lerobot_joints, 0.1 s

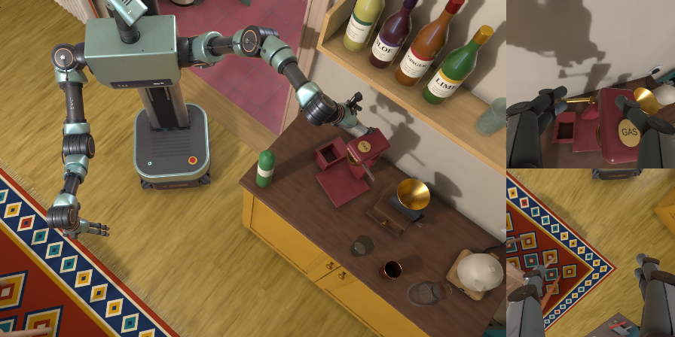R joints 58 0 58 0 -116 -90, 657 -237 840, 0 0 -100, 0 100 0, 126, tips 0 -75 146, 12 74 147, -12 74 147. L joints -27 142 51 -82 85 4, 460 748 1226, -15 75 -65, 91 35 20, 70, tips 0 46 147, 12 -42 147, -12 -42 147. Torso joints 564. Camera 1045 302 2383, -36 6 -93, 9 100 3
{"right_j1.pos": 57.6, "right_j2.pos": 0.0, "right_j3.pos": 58.1, "right_j4.pos": -0.1, "right_j5.pos": -115.6, "right_j6.pos": -90.0, "right_grip.pos": 100, "right_thumb_x.pos": 0.0, "right_thumb_y.pos": -74.9, "right_thumb_z.pos": 145.6, "right_index_x.pos": 11.5, "right_index_y.pos": 73.6, "right_index_z.pos": 146.7, "right_middle_x.pos": -11.5, "right_middle_y.pos": 73.6, "right_middle_z.pos": 146.7, "left_j1.pos": -26.6, "left_j2.pos": 142.0, "left_j3.pos": 51.1, "left_j4.pos": -82.2, "left_j5.pos": 84.6, "left_j6.pos": 3.6, "left_grip.pos": 56, "left_thumb_x.pos": 0.0, "left_thumb_y.pos": 45.7, "left_thumb_z.pos": 146.8, "left_index_x.pos": 11.5, "left_index_y.pos": -41.8, "left_index_z.pos": 146.8, "left_middle_x.pos": -11.5, "left_middle_y.pos": -41.8, "left_middle_z.pos": 146.7, "t1.pos": 563.9}

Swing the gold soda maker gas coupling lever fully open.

{"right_j1.pos": 57.6, "right_j2.pos": 0.0, "right_j3.pos": 58.1, "right_j4.pos": -0.1, "right_j5.pos": -115.6, "right_j6.pos": -90.0, "right_grip.pos": 100, "right_thumb_x.pos": 0.0, "right_thumb_y.pos": -74.9, "right_thumb_z.pos": 145.6, "right_index_x.pos": 11.5, "right_index_y.pos": 73.6, "right_index_z.pos": 146.8, "right_middle_x.pos": -11.5, "right_middle_y.pos": 73.6, "right_middle_z.pos": 146.8, "left_j1.pos": -29.2, "left_j2.pos": 141.8, "left_j3.pos": 47.2, "left_j4.pos": -81.3, "left_j5.pos": 87.8, "left_j6.pos": 8.3, "left_grip.pos": 70, "left_thumb_x.pos": 0.0, "left_thumb_y.pos": 52.8, "left_thumb_z.pos": 145.8, "left_index_x.pos": 11.5, "left_index_y.pos": -51.9, "left_index_z.pos": 146.6, "left_middle_x.pos": -11.5, "left_middle_y.pos": -52.3, "left_middle_z.pos": 147.2, "t1.pos": 563.9}
